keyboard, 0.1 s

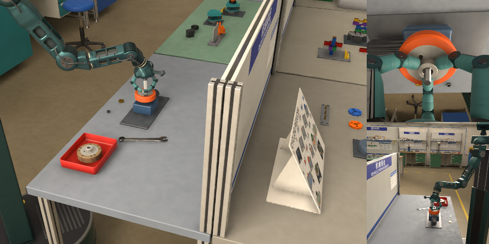R -165 956 1687, 0 100 0, -76 1 -65, 26, tips 0 -22 136, 18 11 136, -18 10 136. Base. Camera 1059, 1 55 83, 100 -2 0

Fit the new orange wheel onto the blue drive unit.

> z6 thumb 0 -2 0 index 2 1 0 middle -2 1 0
